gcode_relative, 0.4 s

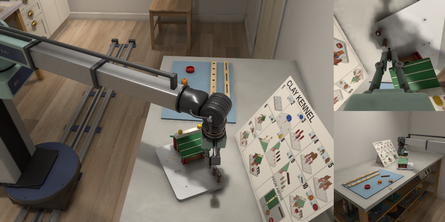R 975 -373 64, -1 7 -100, -99 -12 0, 11. Camera 936 -1012 826, -12 74 -66, 99 12 -4

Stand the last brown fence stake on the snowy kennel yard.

G91 G1 X0.3 Y-0.3 Z-3.0 A0.0 B0.0 C0.0 S7.3
